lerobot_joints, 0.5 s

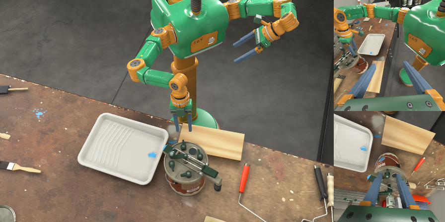R joints 106 53 -87 88 -96 95 -116, 455 -265 277, 30 -9 -95, 48 87 7, 39. L joints 118 39 -86 75 -28 96 -67, 316 46 421, -31 -68 -67, -87 48 -9, 80. Torso joints 935. Camera 1051 -521 1492, -49 16 -85, 42 90 -7
{"right_j1.pos": 105.8, "right_j2.pos": 52.7, "right_j3.pos": -86.6, "right_j4.pos": 88.0, "right_j5.pos": -95.6, "right_j6.pos": 94.6, "right_j7.pos": -116.3, "right_grip.pos": 49, "left_j1.pos": 117.7, "left_j2.pos": 38.7, "left_j3.pos": -85.5, "left_j4.pos": 74.6, "left_j5.pos": -27.8, "left_j6.pos": 96.1, "left_j7.pos": -66.7, "left_grip.pos": 100, "t1.pos": 934.7}

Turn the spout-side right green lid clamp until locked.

{"right_j1.pos": 105.5, "right_j2.pos": 49.7, "right_j3.pos": -88.4, "right_j4.pos": 88.1, "right_j5.pos": -99.5, "right_j6.pos": 94.7, "right_j7.pos": -117.0, "right_grip.pos": 49, "left_j1.pos": 117.7, "left_j2.pos": 38.7, "left_j3.pos": -85.5, "left_j4.pos": 74.6, "left_j5.pos": -27.7, "left_j6.pos": 96.1, "left_j7.pos": -66.6, "left_grip.pos": 100, "t1.pos": 934.8}
